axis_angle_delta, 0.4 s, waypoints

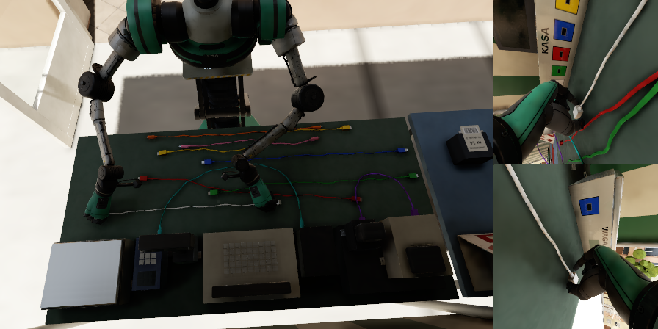R 569 -494 13, -1 -65 -76, 100 -1 -1, 16, tips 15 26 124, 15 69 125, 7 44 74, -10 40 66, -22 39 60. L 568 180 13, 1 64 -77, -100 1 -1, 17, tips 14 -24 124, 15 -70 125, 6 -43 74, -10 -40 66, -21 -39 59. Base. Camera 844 82 1099, -37 1 -93, 7 100 -2

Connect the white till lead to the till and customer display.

right position: 0.1 -0.1 -0.3; rotation: -0.20 0.97 -0.11 0.1; gripper: 0.7; thumb: 0.0 0.6 0.0; index: 0.1 -0.6 0.0; middle: 0.0 0.0 0.0; ring: 0.0 0.0 0.0; little: 0.0 0.0 0.0
left position: 0.1 0.0 -0.3; rotation: -0.54 0.84 0.00 0.2; gripper: 0.0; thumb: 0.1 -0.7 0.0; index: 0.0 0.8 0.1; middle: 0.0 0.0 0.0; ring: 0.0 0.0 -0.1; little: 0.0 0.0 0.0
base: 0.0 0.0 0.0
